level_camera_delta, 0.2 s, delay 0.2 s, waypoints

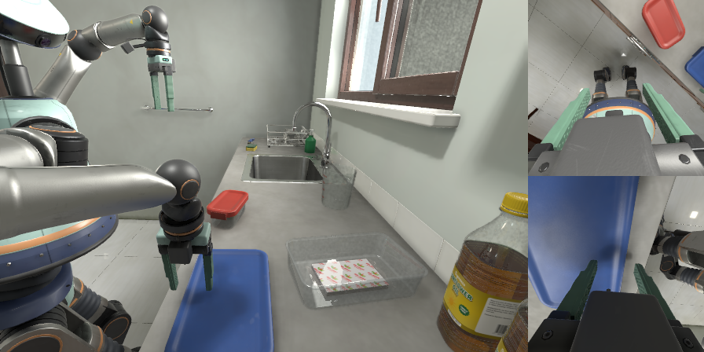R -130 356 382, -2 98 17, -100 -2 -3, 56. L -304 53 776, 0 100 0, 71 0 -71, 80. Camera 404, 1 33 95, 100 -3 0

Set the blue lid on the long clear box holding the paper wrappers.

R500500500500500500500 L500500500
